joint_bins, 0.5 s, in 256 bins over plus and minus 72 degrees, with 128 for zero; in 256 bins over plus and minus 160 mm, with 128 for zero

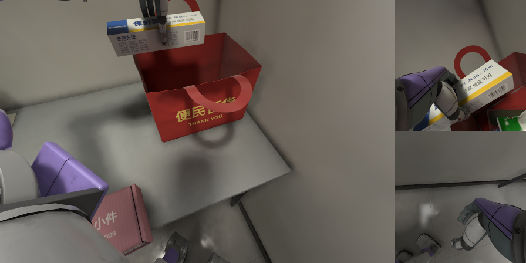R joints 2 47 -52 73 5 -20 140, 28 -304 437, -10 60 -80, 13 -78 -61, 45, tips 15 17 124, 21 77 125, 4 77 125, -13 77 122. L joints 148 68 -103 118 59 -102 91, 506 365 1076, 10 12 -99, -64 -75 -15, 52, tips 15 -13 124, 21 -80 125, 4 -81 125, -12 -81 122. Torso joints 386. Base. Head 32 54. Camera 163 38 1255, 50 30 -81, 52 -85 0

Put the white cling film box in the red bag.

128 128 128 128 128 128 128 120 128 128 128 128 128 128 128 128 128 128 128 128 128 128 128 128 128 128 128 99 128 128 128 128 128 128 128 128 128 128 128 128 128 142 112 117 128 128
